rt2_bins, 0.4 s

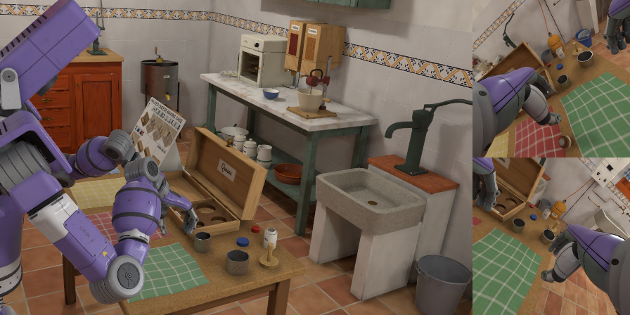R 424 -92 192, 0 0 -100, 100 0 0, 48, tips 15 16 124, 21 78 125, 4 78 125, -12 79 122. L 424 88 193, 0 0 -100, -100 0 0, 48, tips 14 -15 124, 21 -78 126, 4 -78 125, -12 -79 122. Base. Camera -67 -1202 877, 49 80 -35, 87 -49 8

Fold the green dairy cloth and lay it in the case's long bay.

0 127 128 94 128 133 128 129 128 128 128 128 128 128 128 128 128 128 128 128 127 128 94 128 133 128 127 128 128 128 128 128 128 128 128 128 128 128 128 128 128 128
